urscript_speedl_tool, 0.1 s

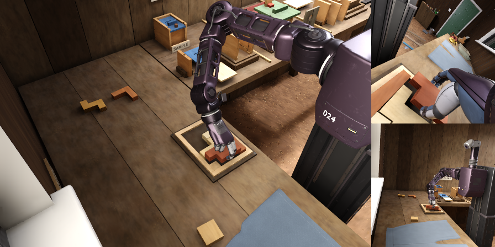R 113 732 591, 0 100 0, 58 0 -81, 50, tips 13 9 104, 20 72 105, 6 72 105, -9 36 47, -18 35 43. Base. Camera 795, -1 72 70, 100 1 0

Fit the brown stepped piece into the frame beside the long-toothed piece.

speedl(in_tool([0.001, 0.000, 0.020, 0.00, 0.00, 0.00]), a=5)
rq_move(142)
set_thumb([0.000, 0.000, 0.000])
set_index([0.000, 0.000, 0.000])
set_middle([0.000, 0.000, 0.000])
set_ring([0.000, 0.000, 0.000])
set_little([0.000, 0.000, 0.000])
set_base([0.000, 0.000, 0.00])
